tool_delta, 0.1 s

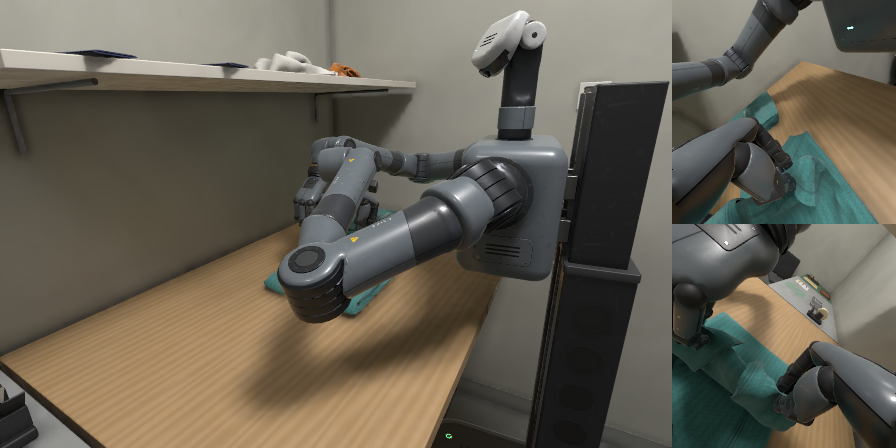R -70 319 975, 1 100 0, -53 0 -85, 2, tips 16 34 124, 24 51 125, 6 53 125, -13 48 121. L 67 318 893, 1 100 0, -53 1 -85, 2, tips 15 -31 124, 24 -50 125, 6 -50 125, -13 -49 121. Base. Camera 1251, -1 31 95, 100 3 0

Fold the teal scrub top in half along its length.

R500525487500500500498t507543478i498475487m500486492r501499500 L500523487500500500498t507458480i498525487m500514492r501502499 B500500500
